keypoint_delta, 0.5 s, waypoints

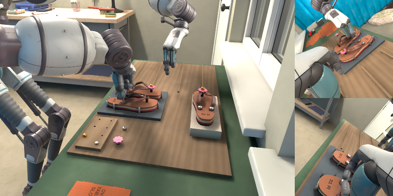R -86 407 780, 0 100 1, 26 -1 97, 0, tips 24 44 134, 27 69 136, 9 55 81. L 103 362 979, 1 100 -1, 35 1 93, 47, tips 21 -12 154, 21 -104 155, 9 -54 93. Base. Camera 464, 0 47 88, 100 0 0

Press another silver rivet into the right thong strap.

R500506500499501496501501505t501503498i501497498m500499501 L500500500501500504498500496t500500500i501500500m500500500 B500500500
